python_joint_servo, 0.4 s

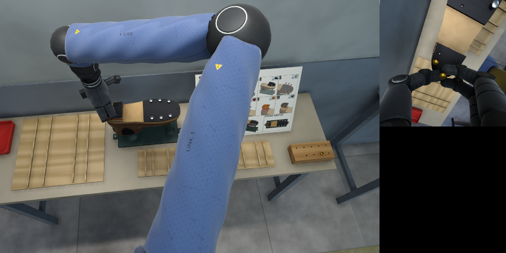R joints 109 27 -117 105 -69 11 -33, 746 -96 1009, 0 0 -100, -94 -34 0, 0, tips 0 -11 158, 15 8 159, -15 6 159. Torso joints 755. Base. Camera 197 -319 1898, 45 -7 -89, -12 -99 2
arm.servo_j([1.904, 0.469, -2.035, 1.839, -1.196, 0.198, -0.580])
arm.gripper.move(0.000)
arm.move_thumb(0.000, -0.011, 0.158)
arm.move_index(0.015, 0.008, 0.159)
arm.move_middle(-0.015, 0.006, 0.159)
torso.move(0.755)
base.move(0.000, 0.000, 0.000)

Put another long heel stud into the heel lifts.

arm.servo_j([1.903, 0.466, -2.034, 1.835, -1.196, 0.199, -0.580])
arm.move_thumb(0.000, -0.010, 0.157)
arm.move_index(0.015, 0.007, 0.158)
